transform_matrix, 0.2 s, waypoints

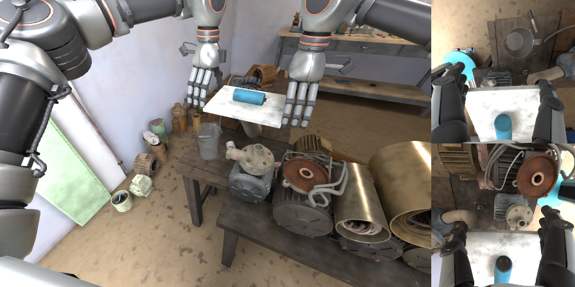R 585 -99 359, -1 -1 -100, -100 3 1, 126, tips 0 -76 145, 23 74 147, 0 74 147, -23 74 147. L 630 153 358, -1 0 -100, 95 -31 -1, 126, tips 0 76 145, 23 -74 147, 0 -74 147, -23 -74 146. Base. Camera 132 20 594, 73 16 -66, 22 -98 0
right matrix: -0.031 -0.999 -0.013 0.585 -0.999 0.031 -0.005 -0.099 0.006 0.012 -1.000 0.359; gripper: 0.126; thumb: 0.000 -0.076 0.145; index: 0.023 0.074 0.147; middle: 0.000 0.074 0.147; ring: -0.023 0.074 0.147
left matrix: 0.313 0.950 -0.008 0.630 0.950 -0.313 0.001 0.153 -0.001 -0.008 -1.000 0.358; gripper: 0.126; thumb: 0.000 0.076 0.145; index: 0.023 -0.074 0.147; middle: 0.000 -0.074 0.147; ring: -0.023 -0.074 0.146
base: 0.000 0.000 0.000

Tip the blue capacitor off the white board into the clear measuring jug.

right matrix: -0.018 -1.000 -0.008 0.585 -1.000 0.018 0.003 -0.096 -0.003 0.008 -1.000 0.361; thumb: 0.000 -0.079 0.143; ring: -0.023 0.075 0.146
left matrix: 0.322 0.947 -0.010 0.628 0.947 -0.322 -0.003 0.147 -0.006 -0.008 -1.000 0.360; thumb: 0.000 0.078 0.143; ring: -0.023 -0.074 0.147
base: 0.001 0.012 0.000
